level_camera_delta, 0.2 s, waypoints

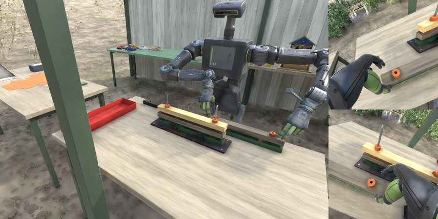R 279 512 979, 26 95 -18, -60 1 -80, 63, tips 15 8 124, 23 86 125, 6 86 125, -10 40 66, -21 39 59. L 584 512 758, -25 95 19, 58 -1 81, 63, tips 15 -8 125, 24 -86 125, 6 -86 125, -10 -40 66, -21 -39 60. Base. Camera 1399, 0 45 89, 100 0 0

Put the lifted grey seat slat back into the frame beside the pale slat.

R499522501500500500498t500503500i500497500m500498500l500500500 L499521501500500500498t500498500i500502500m500502500r500500500l500500500 B500500500
